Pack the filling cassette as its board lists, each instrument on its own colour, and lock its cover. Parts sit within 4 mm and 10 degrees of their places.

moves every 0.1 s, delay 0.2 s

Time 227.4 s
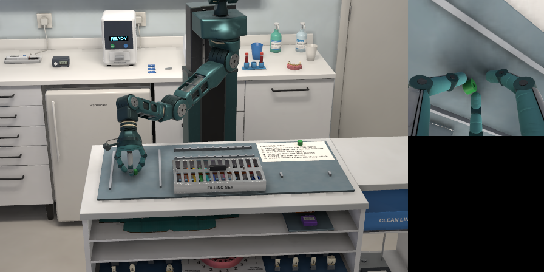C525 R434783793502600500492500600038t500474648i523513652m476514652e471748858

Rm502499500
Rt500502501
Rt500501501
hold
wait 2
R503499499502506505500
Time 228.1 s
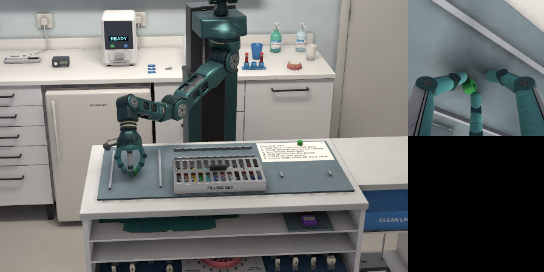C525 R434783793502600500492500600036t500475653i523513652m478513652e471748858

R505499499504511510500
R506499498506508514500
R504498498508501516500
R503498498510498518500
R503498498510497518500
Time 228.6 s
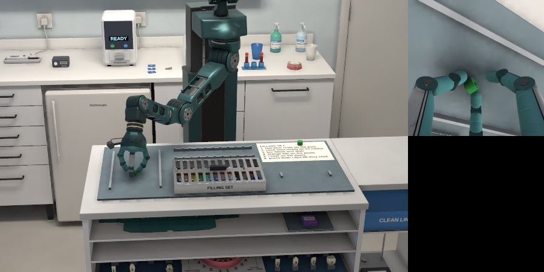C525 R435783793488599507502493600035t500475653i523514652m478513652e476751856

R503499498510497518500
R503499499510497518500
R503500499509498518500
R503500498509499518500
R504501498509499518500
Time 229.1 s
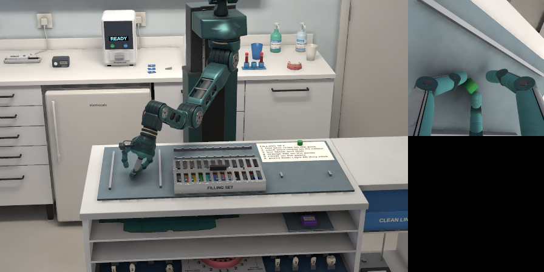C525 R436782792458588523502476597035t500475653i523514652m478513652e487753850

R504501498509500518500
R504501499509500518500
R503501499509500517500
R502502499507500514500
R501502499505500510500
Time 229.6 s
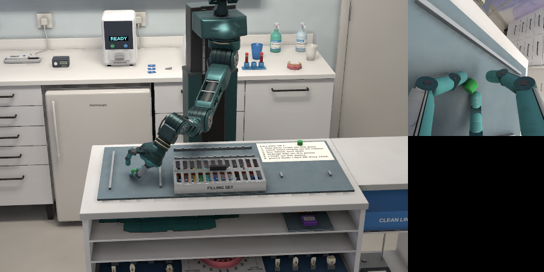C525 R437781792433566535511462592035t500475653i523514652m478513652e497756847

R501501499503500506500
hold
hold
Rt500509500m508495500
hold
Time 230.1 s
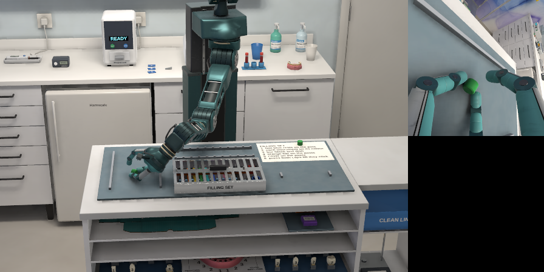C525 R437782791426554539516458589035t500475653i523514652m478513652e501756846

Rm507496500
Rt500505499m506497499
Rt500507498m509495498
Rt500509497m513493497
Rt500511496m514492495
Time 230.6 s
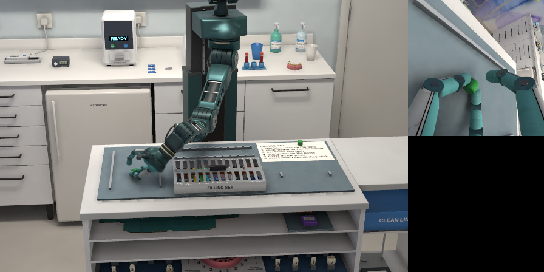C525 R437782791426554539516458589027t500482653i523514652m483510654e501756846

Rt500512495m517490492
Rt500512495m517490491
hold
hold
R500498501498500497500
R499496501496500493500
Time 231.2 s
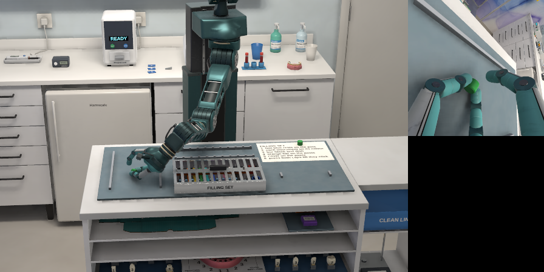C525 R437782791426554539516458589026t500483653i523514652m483510655e501756846

R497495502495500488500
R497495502493500484500
R497496501492500483500
R497498501492500483500
R497499501493500483500
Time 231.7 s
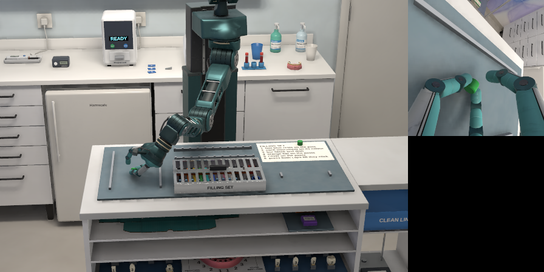C525 R436780792435568535510462592026t500483653i523514652m483510655e497755847

R496498502493500483500
R496499502492500483500
R496500502492500483500
R497500501492500483500
R497500502492500483500
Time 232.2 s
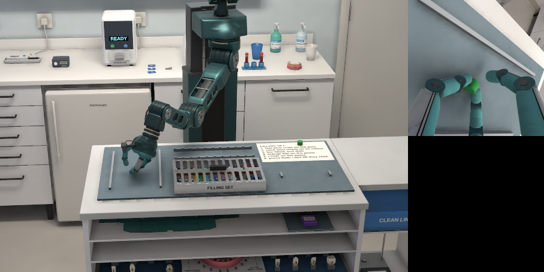C525 R436780792458588524500474597026t500483653i523514652m483510655e487752849

R497502502493500482500
R496502502493500482500
R497502501492500483500
R497503502492500484500
R498503501493500486500
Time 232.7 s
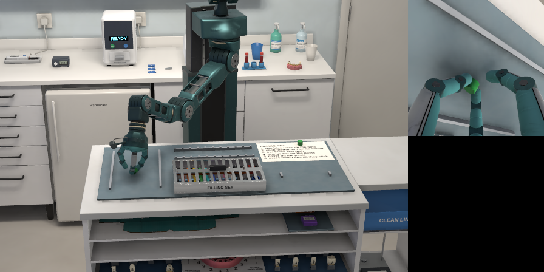C525 R435781793487599511495489599026t500483653i523514652m483510655e477747854

R498502501495500490500
R499502500498500495500
R500502500499500498500
hold
hold
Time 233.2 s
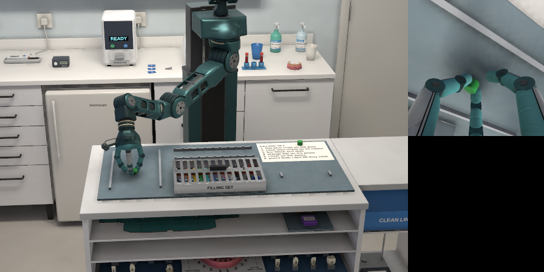C525 R434782793508600500493500600026t500483653i523514652m483510655e470745858

hold
Rt500485499m491505500
Rt500489497m490506500
Rt500490496m490506499
Rt500494499
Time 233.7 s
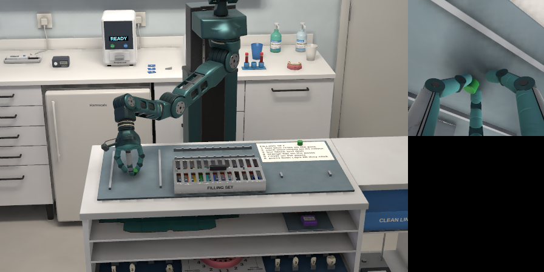C525 R434783793508600500493501600027t500481653i523514652m483510655e470745858

Rt500498502m500500499
Rt500501503m502499499
hold
hold
Rt500501500
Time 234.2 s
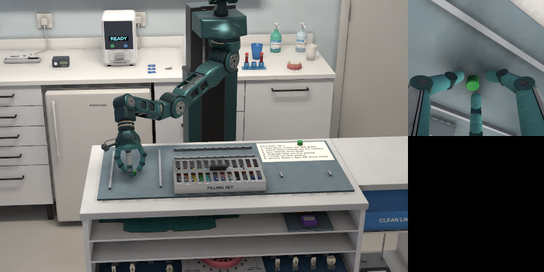C525 R434783793508600500493501600041t500470652i523514652m475515654e470745858

hold
hold
R504500498500498504500
R506500497500497508500
R506500497500497507500
hold
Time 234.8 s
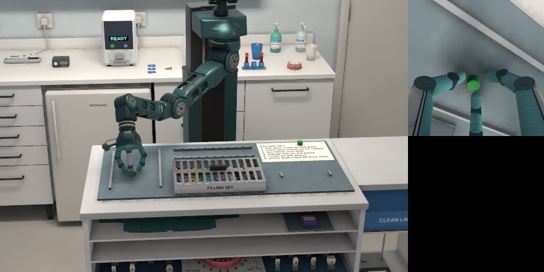C525 R435783792505600500492500600039t500472653i523514652m476514653e470746858

hold
hold
hold
Rt500503500i498499500m504498499
Rt500506500i496498500m506497499
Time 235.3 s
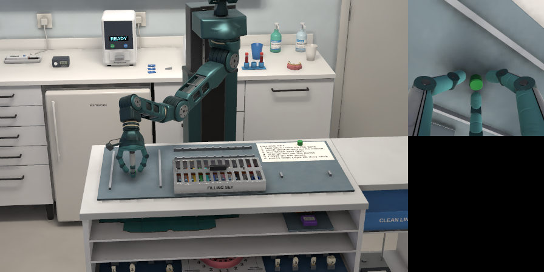C525 R436783792500600500490500600039t500472653i523514652m476514653e473749857

R500501500i496498500
Rt500506500i496498500m504497500
Rt500506500i496497500m504498500
Rt500506500i496498500m504498500
Rt500506500i496497500m504498500
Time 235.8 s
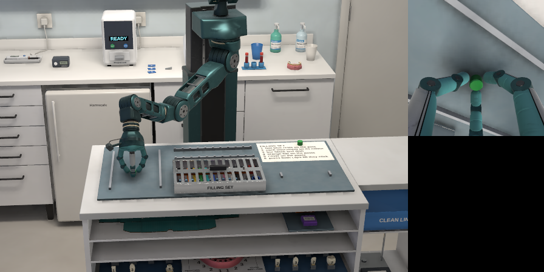C525 R436783792500600500490500600026t500480653i519511652m482511652e473749857

Rt500506500i496497500m504498500
Rt500504498i496498498m504498498
Rt500510494i487492492m513492492
Rt500517490i478488486m521488486
Rt500519489i476486484m523487484
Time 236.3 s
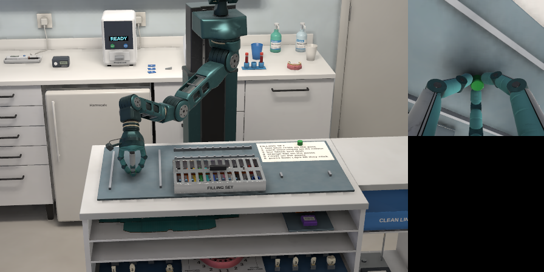C525 R436783792500600500490500600018t500485653i516509653m484509653e473749857

R500498500i477487485m522487486
R501495500m521488487
R501490500
R502484500
R502481500
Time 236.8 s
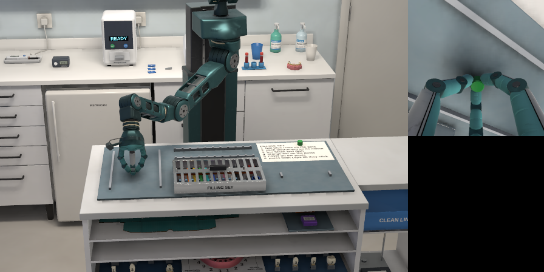C525 R436782792500600500490500600015t500486652i515509652m486508651e473748857

R502483500
R501488500
R500494500
hold
R500500500
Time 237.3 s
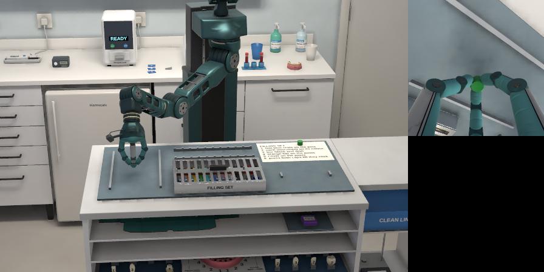C525 R437774792500600500490500600015t500486652i515509652m486508651e472745856

hold
R503499499
R507497498500499500500
R514495496500498500500
R523492493500497500500
R532489490500497500500
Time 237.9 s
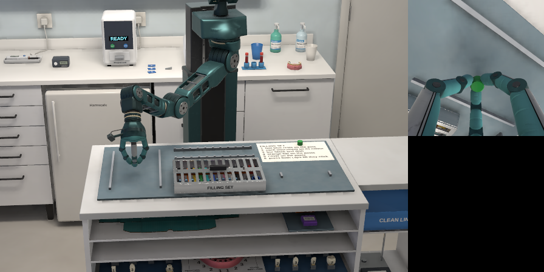C525 R438773791500600500489500599015t500486652i515509652m486508651e473745856

R537486488500497500500
R539486488500496500500
R540487487500495500500
R540492487500495500500
R541496487500496500500
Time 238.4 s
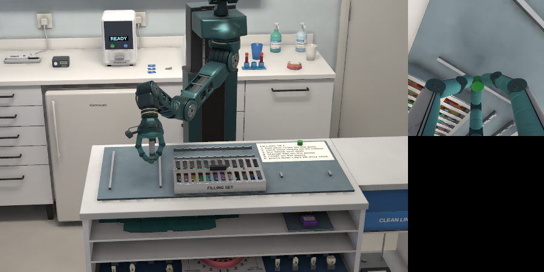C525 R455767785500600500483500599015t500486652i515509652m486508651e480746851

R538501488501496500500
R532504490500497500500
R523505492500498499500
R515505496
R508504498
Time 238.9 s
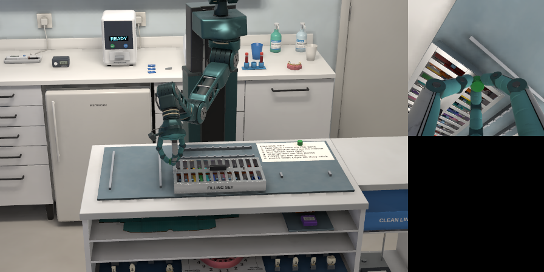C525 R474767779500600500477500597015t500486652i515509652m486508651e490747846

hold
hold
Rm521489488
hold
R499501500499500501500
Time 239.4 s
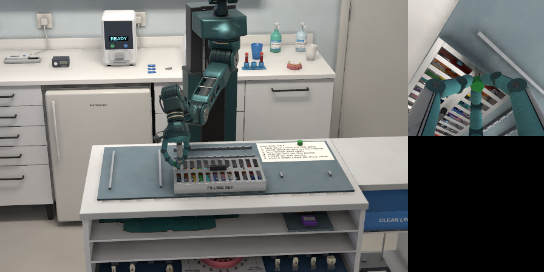C525 R477768778500600500476500597015t500486652i515509652m486508651e493748845

R499505501
R500508501498500500500
R500509500
R499509500m521489487
R499506500
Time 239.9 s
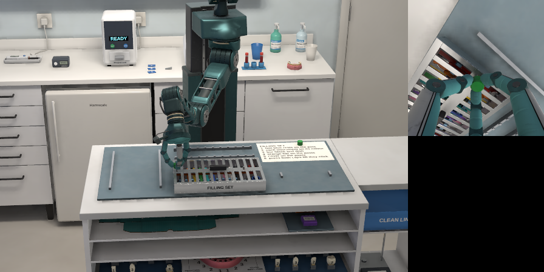C525 R477770778500600498476502597015t500486652i515509652m486508651e493750846

R500503500
Rm521489487
Rm521489487
Rm521489487
Rm521489487
R500502500t500525484i468481475m530484478
R500505500t500529481i464479470m534482473
R500508501t500529480i464479469m534482472
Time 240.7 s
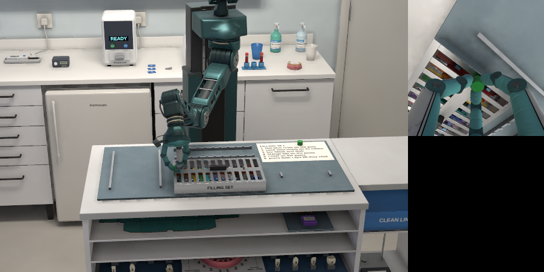C525 R476773778500600498476502597015t500486652i515509652m486508651e493752847

R500510501m534482472
R500512500m534482473
R500515500t500528481m534482473
R500517500m534482473
R500518500i464479470m534481471
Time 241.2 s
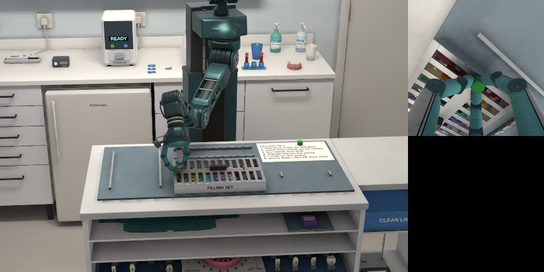C525 R476774778499600497476503597013t500487651i515509651m487508650e493753848

hold
hold
R500516500
R500512500
R500509500
R500505500
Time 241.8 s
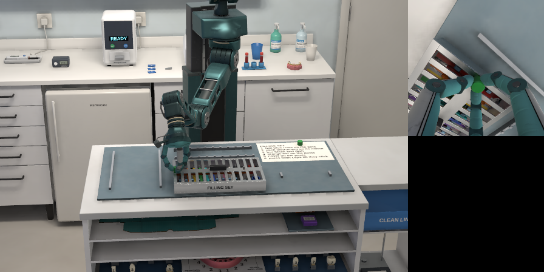C525 R476774778499600496476503597013t500487651i515508651m487507650e493754848

R500502501
R500500501
R500499501
hold
hold
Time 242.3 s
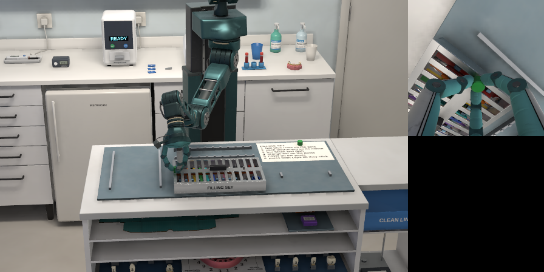C525 R476774778500600498476502597013t500487651i515509651m487507650e493753847

R500497501
R500496501
hold
hold
R500499501
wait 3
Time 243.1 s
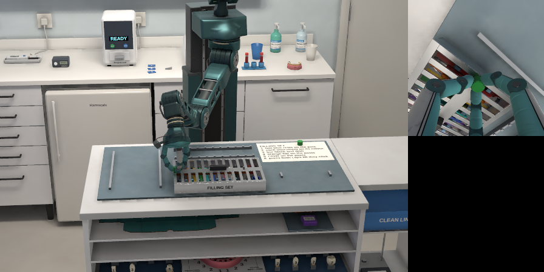C525 R476774778500600498476502597013t500487651i515509651m487508650e493753847

Rt500518490i476486484m522487485
Rt500503498i495497498m504497498
Rt500499500i501500500m499500500
Rt500499500
Rt500499499i501501499m499500499
Rt500499499i501501499m499501499
Rt500491500i506504500m493504500
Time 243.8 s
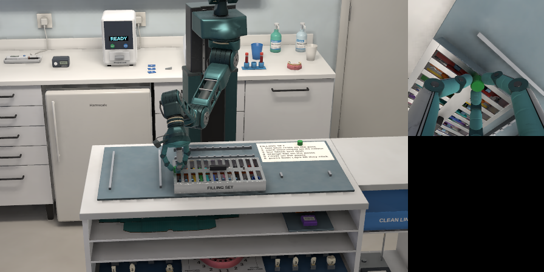C525 R476773778500600498476502597019t500484651i517510652m485509651e493753847

Rt500489501i507504501m491505501
Ri505503501m494504501
Rt500497501m497501501
R500499500
R500496500
R500494500
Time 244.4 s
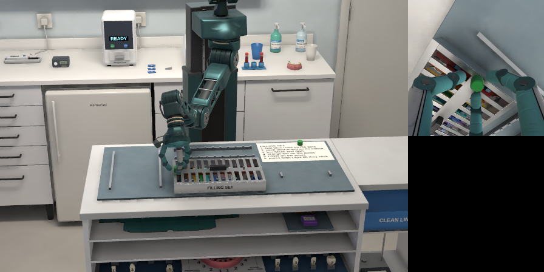C525 R476773778500600498476502597037t500473652i523513652m477513652e493753847

R500495500
hold
hold
hold
R500499500
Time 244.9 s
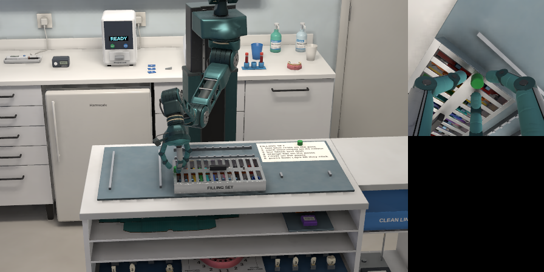C525 R476772778500600498476502597037t500474652i523513652m477513652e493752847

R500496500e500496500
R500490500e500490500
R500483500e501483500
R500477500e500478500
R500473500e500475499
R500474500e500475499
